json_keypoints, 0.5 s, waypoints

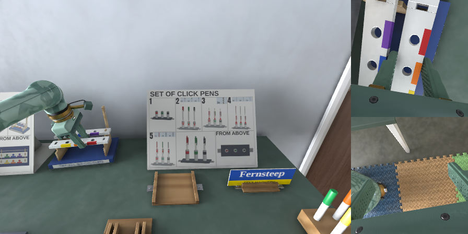R 421 -437 141, 35 24 -91, 57 -82 1, 110. L 513 596 96, 28 -3 -96, -77 -60 -21, 36. Base. Head 28 27. Camera 231 44 455, 78 43 -45, 48 -88 0
{"right": {"points": [379.4, -465.4, 250.1, 383.9, -383.6, 140.9, 458.4, -490.2, 141.6]}, "left": {"points": [478.6, 599.2, 211.2, 490.8, 579.1, 90.2, 534.4, 612.7, 102.1]}, "base": [0.0, 0.0, 0.000], "head": [0.497, 0.467]}

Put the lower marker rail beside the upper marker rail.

{"right": {"points": [379.4, -465.4, 250.0, 383.9, -383.6, 140.8, 458.4, -490.2, 141.5]}, "left": {"points": [478.2, 600.4, 200.2, 504.3, 591.0, 83.0, 520.0, 603.1, 87.2]}, "base": [0.2, -0.1, 0.000]}
